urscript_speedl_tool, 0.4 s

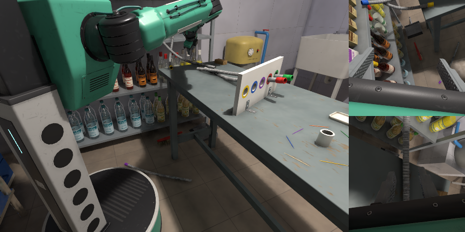R 106 236 1329, 7 76 65, 49 -60 64, 39. L -462 -3 1251, 66 68 32, 3 40 -91, 110. Camera 1148, -2 50 87, 100 3 0

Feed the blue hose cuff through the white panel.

speedl(in_tool([0.059, 0.020, 0.055, -0.20, -0.13, 0.35]), a=5) # right
rq_move(164) # right
speedl(in_tool([-0.001, -0.001, 0.000, 0.00, 0.00, 0.00]), a=5) # left
rq_move(0) # left
